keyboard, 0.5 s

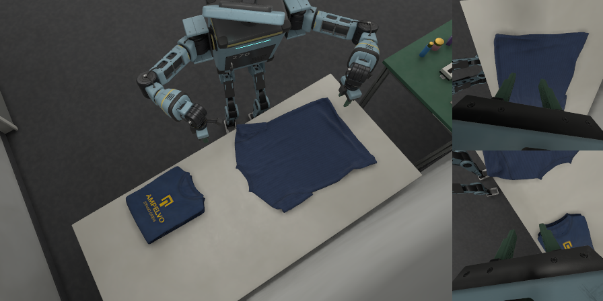R -171 1313 580, 4 100 0, 25 -1 -97, 48. L 485 1316 751, 0 100 -1, 26 -1 -96, 48. Base. Camera 1623, -5 93 36, 100 5 0

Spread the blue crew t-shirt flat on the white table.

R> a18 f1 s5 e1 j1 z3 L> a7 r2 w2 i1
